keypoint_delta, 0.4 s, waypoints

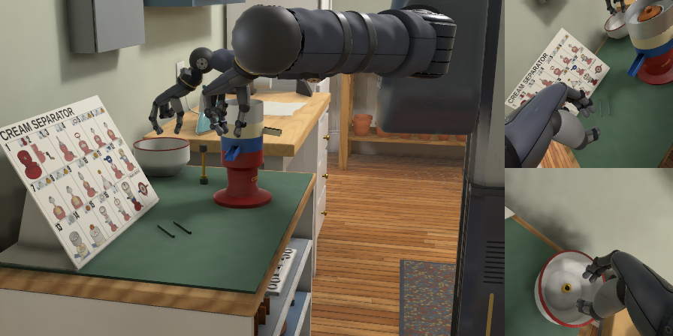R -242 381 1755, 1 100 0, -98 1 19, 35, tips 15 22 124, 24 72 126, 7 72 125, -10 41 65, -21 39 59. L -46 269 1241, 0 100 0, 79 0 -61, 23, tips 15 -28 124, 24 -66 125, 7 -66 125, -10 -40 66, -21 -38 59. Base. Camera 517, 0 27 96, 100 0 0

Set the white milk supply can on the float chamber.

R481506500493501500503500501t500499500i500501500m500500500r500500500l500500500 L500500500504500497497500503t500500500m500500500r500500500l501500500 B500500500
